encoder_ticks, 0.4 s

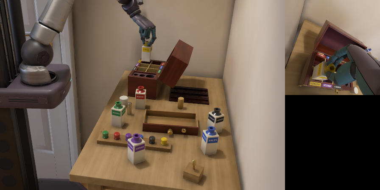R joints -39 32 19 84 -52 69 105, 479 356 204, 2 0 -100, 88 -48 1, 13, tips 15 32 124, 25 59 125, 6 61 125, -10 43 55, -22 42 51. Torso joints 665. Base. Camera 443 -1123 667, 1 89 -45, 100 0 3
1607,2418,2267,3002,1455,2837,3243,13,15,32,124,25,59,125,6,61,125,-10,43,55,-22,42,51,665,0,0,2048

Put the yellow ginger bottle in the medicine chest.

1604,2422,2265,3004,1453,2831,3255,0,19,50,118,22,48,121,6,54,122,-10,43,56,-21,41,51,665,0,0,2048
